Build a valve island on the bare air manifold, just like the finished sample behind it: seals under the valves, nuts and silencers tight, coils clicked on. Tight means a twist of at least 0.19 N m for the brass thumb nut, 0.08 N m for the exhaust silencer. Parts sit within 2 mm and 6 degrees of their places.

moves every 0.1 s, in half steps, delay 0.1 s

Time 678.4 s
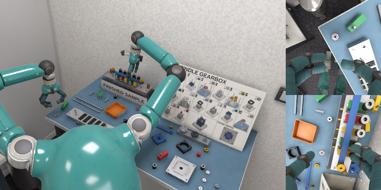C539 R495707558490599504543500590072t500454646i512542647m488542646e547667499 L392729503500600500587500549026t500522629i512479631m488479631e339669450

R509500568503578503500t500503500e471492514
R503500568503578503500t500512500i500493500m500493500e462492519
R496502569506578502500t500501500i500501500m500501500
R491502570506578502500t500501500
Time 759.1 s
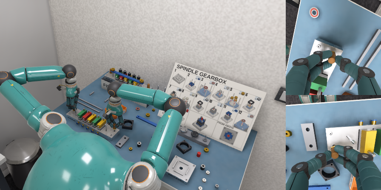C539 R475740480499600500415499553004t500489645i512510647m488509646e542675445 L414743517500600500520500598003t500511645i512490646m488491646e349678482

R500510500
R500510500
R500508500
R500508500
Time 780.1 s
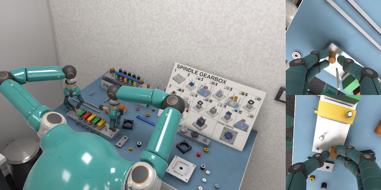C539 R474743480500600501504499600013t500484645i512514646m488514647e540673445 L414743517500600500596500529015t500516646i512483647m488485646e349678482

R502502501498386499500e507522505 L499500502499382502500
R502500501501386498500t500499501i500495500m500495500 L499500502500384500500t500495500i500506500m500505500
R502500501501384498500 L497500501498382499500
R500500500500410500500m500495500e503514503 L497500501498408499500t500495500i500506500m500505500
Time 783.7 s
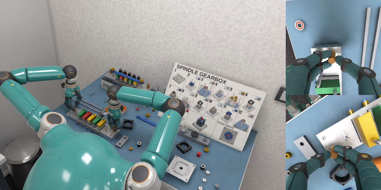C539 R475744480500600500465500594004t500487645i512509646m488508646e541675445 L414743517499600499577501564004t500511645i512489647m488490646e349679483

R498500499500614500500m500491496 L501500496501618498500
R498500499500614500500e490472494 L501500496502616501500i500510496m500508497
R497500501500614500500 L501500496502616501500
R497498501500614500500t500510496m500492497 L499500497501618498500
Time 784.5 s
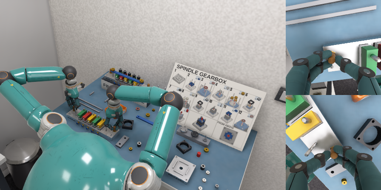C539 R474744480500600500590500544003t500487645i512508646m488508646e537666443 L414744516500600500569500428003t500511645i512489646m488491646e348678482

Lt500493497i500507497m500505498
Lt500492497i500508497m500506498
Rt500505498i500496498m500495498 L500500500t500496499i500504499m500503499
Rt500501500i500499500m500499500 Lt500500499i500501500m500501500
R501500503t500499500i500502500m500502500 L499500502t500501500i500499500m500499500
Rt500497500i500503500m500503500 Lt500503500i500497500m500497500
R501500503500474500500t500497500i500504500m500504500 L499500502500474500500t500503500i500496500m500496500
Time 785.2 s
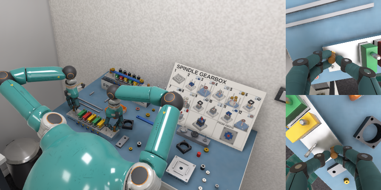C539 R474744480500600500590500544006t500486645i512509647m488508647e537666443 L414743516500600500569500427006t500512645i512488647m488490646e348678482

R500500500500428500500i500503500e507516505 L501500503500428500500
R500500500500396500500 L501500503498394499500
R501500498501388498500t500501500e510522506 L502500501498384499500t500501500m500498500e497506501
R503500499501386498500i500503500m500504500 L499500502500382500500t500502500
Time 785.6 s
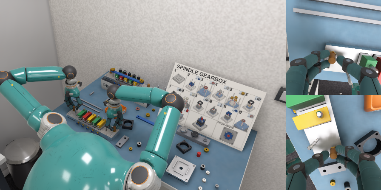C539 R474744480500600500554500584012t500483645i512513646m488512647e539671444 L414743516500600500597500476013t500515645i512484647m488486646e348678482

R500500500500386500500e509522506 L501500503500384500500
R500502500500388500500t500499500 L499502502499384502500m500499500
R502502501500386500500t500499500 L499500502499384502500
R502502501500386500500i500495500m500495500e507524505 L497500501500384500500t500496500i500506499m500504500
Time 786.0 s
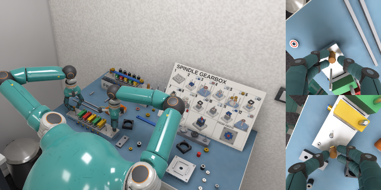C539 R474744480500600500472500596015t500483645i512515646m488516647e541676446 L414744517500600500581500558015t500517645i512484647m488485646e349678482

R502500501500386500500i500495500 L497498501500382500500
R501498498501412498500m500494500 L499498502498410499500t500496500i500505500m500505500
R500498500501454498500i500495500m500494500 L501500503500454500500t500501500i500504500m500505500
R502500501500512500500i500495500m500494500e499490497 L501502503500512500500i500499500m500505500
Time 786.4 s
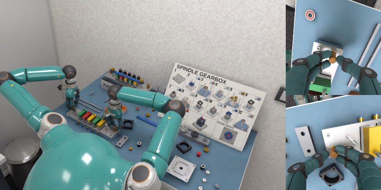C539 R475744480499600500419499558011t500483645i512512647m488511647e542679446 L414743517500600500526500597008t500514645i512489646m488488646e349678482

R501500498500570500500i500500499m500494500 L502500501500568500500t500496499i500503499m500503499
R501500498500604500500t500506498i500496498m500496498 L503500499500600500500t500486494i500511495m500509495
R498502499499614502500t500514494i500489495m500490494e495482496 L503500499500612500500t500478489i500518492m500515492
R499502497499616502500t500521490i500483492m500483490 L503500499501612498500t500477487i500520490m500516491
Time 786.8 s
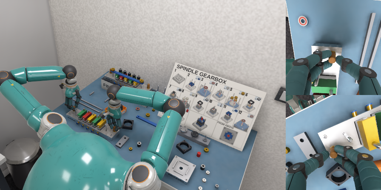C539 R474744480500600500446500584008t500484645i512510646m488508648e541677446 L414743517500600500560501580004t500512645i512489647m488492646e349678482

R498500499500616500500t500521489i500483491m500482490e491474494 L501500498501610498500t500478488
R498498499500614500500t500521489i500483491 L501498498503610499500t500480489i500520490m500514493e499508502
R497498501500612500500i500483492 L501498498502612501500
R497498501499614502500e488472493 L501498498500612500500t500482491i500518492m500512495
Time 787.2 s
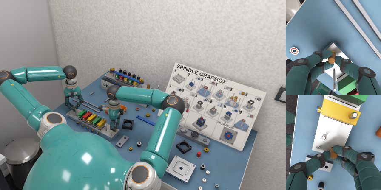C539 R474744480500600500528500596002t500487644i512507645m488506646e540672445 L415744516500600500599500511001t500510644i512489646m488494645e349678482

R497498501499614502500 L499498497501612498500t500480489i500520491m500513494
R497498501500588500500 L501498498501586498500
R497498501500544500500 L500498500500542500500t500479489m500514493
L502498501500512500500t500481490i500518492m500511494
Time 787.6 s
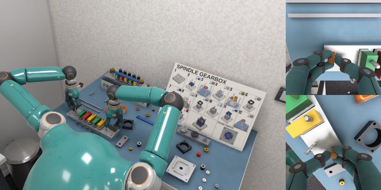C539 R474744480500600500589500546002t500487644i512507646m488506646e537666443 L414744516500600500577500437000t500510644i512489646m488495645e348679482

Lt500479489i500520491m500513494
hold
Rt500511495i500491496m500491496
R499498502t500499500i500499500m500499500 Lm500513493
Rt500498500i500501500m500501500
Rt500498500i500503500m500502500
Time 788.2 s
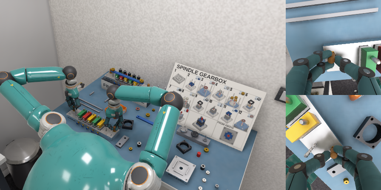C539 R474744480500600500590500544005t500486644i512508646m488507646e537666443 L414744516499600500576501435000t500509644i512489646m488495645e348679482

R499500502500474500500t500498500m500502500
R501500503500430500500t500499500e507516505
R501500503500398500500m500502500
R502500501500386500500t500503499m500501499
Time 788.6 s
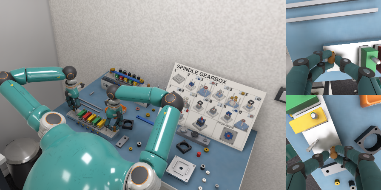C539 R474744480500600500571500571009t500484644i512511646m488509647e538668444 L414744516499600500576501435000t500509644i512489646m488495645e348679482

R502502501500384500500e510526506
R502502501500386500500t500503500
R502500501500386500500t500503500e507520505
R502500501500388500500
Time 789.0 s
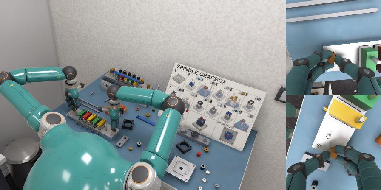C539 R474744480500600500493500600008t500485644i512511646m488510646e540674445 L414744516499600500576500435000t500509644i512489646m488495645e348679482

R502500501501386498500t500497501i500497501m500502501
R501502503501386498500t500496501e502520505
R502502501500410500500i500496500
R503500499500456500500t500508497i500494497m500495498
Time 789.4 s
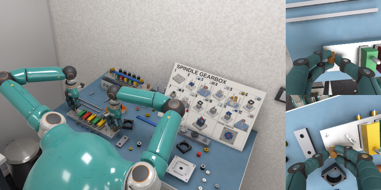C539 R474744480500600500418500557011t500482645i512510647m488511646e542679446 L414744516500600500576500435000t500509644i512489646m488495645e348679482

R503500499500514500500t500519492i500488493m500487494
R501500498500566500500t500525488i500482490m500482491
R501500498500598500500t500518491i500484492m500488494e496476494
R498498499500608500500t500513494i500488495m500491497
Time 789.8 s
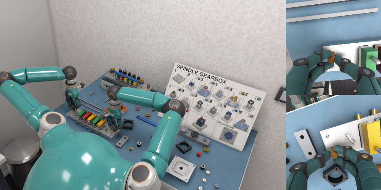C539 R475744480500600500437500577002t500488643i512509646m488506644e542679446 L414744516499600500576500435000t500509644i512489646m488495645e348679482

R497498501499608502500t500515493i500486494m500490496
R497498501499608502500t500518491i500484492m500488494e493480495
R497498501500608500500t500520489i500482491m500486493
R497498501500610500500
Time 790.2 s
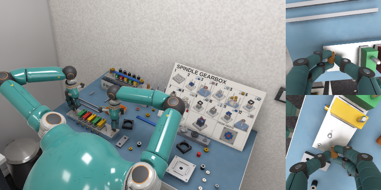C539 R474744479500600500521500598002t500488644i512509646m488506644e540673445 L414744516499600500576501435000t500509644i512489646m488495645e348679482

R497498501502610501500t500521489e490474494
R497498503502608501500
R499498504499584502500e490476494
R499498504499544502500
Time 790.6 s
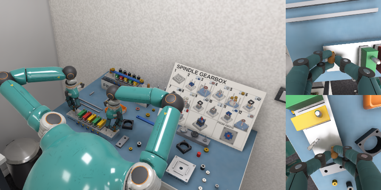C539 R474744479500600500578500562001t500489643i512508646m488506644e538669444 L414744516499600500576501435000t500509644i512489646m488495645e348679482

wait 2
Lt500484492i500516493m500510495
Lt500494497i500505498m500503498
Lt500501500i500499500m500499500
Lt500502500i500498500m500498500
Lt500503500i500497500m500497500
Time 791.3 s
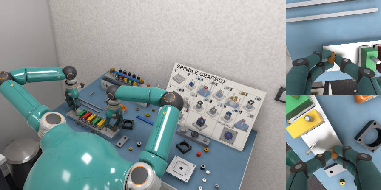C539 R474744480500600500585500553001t500489643i512508646m488507645e537667443 L414744516499600500576500435002t500510644i512488647m488494645e348679482

Lt500503500i500497500m500497500
Lm500497500
L501500503t500501500m500497500
L501496503m500497500
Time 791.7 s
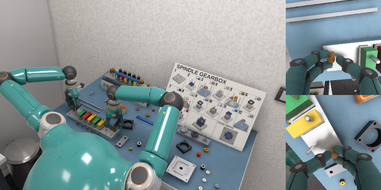C539 R474744480500600500585500553001t500489643i512508646m488507645e537667443 L414743516500600500576500435009t500514644i512484647m488491645e348679482

L501470503
L502444501m500498500
L502430501m500499500
L504434500t500501501m500497501
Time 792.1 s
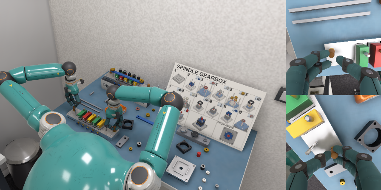C539 R474744480500600500585500553001t500489643i512508646m488507645e537667443 L415733516500600500576500435010t500514644i512484647m488488645e348678482

L517452500t500502501m500497501
L533472503t500502501m500497501
L558492506
L574506508t500502500m500498501
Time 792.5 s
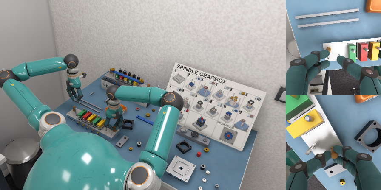C539 R474744480500600500585500553001t500489643i512508646m488507645e537667443 L420726516500600500576500435013t500516645i512484647m488486646e351678485

L572512508
L560510507t500501500
L533506503
L510502502
